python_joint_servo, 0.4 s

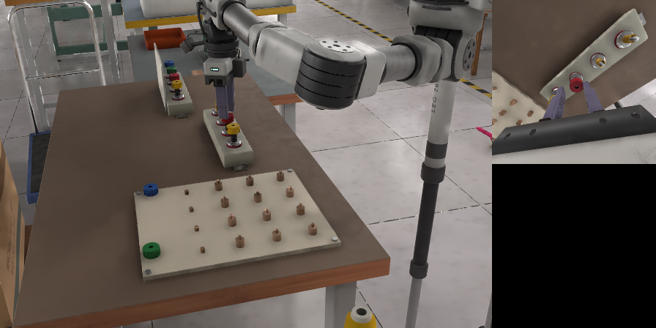R joints -36 97 79 116 79 97 129, 637 -163 83, 0 0 -100, -50 -87 0, 35. Torso joints 586. Base. Camera 862 936 527, -21 -86 -46, -97 25 -4
arm.servo_j([-0.634, 1.685, 1.378, 2.024, 1.378, 1.696, 2.253])
arm.gripper.move(0.035)
torso.move(0.586)
base.move(0.000, 0.000, 0.000)

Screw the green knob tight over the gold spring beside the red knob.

arm.servo_j([-0.761, 1.712, 1.368, 1.959, 1.358, 1.705, 2.201])
torso.move(0.585)
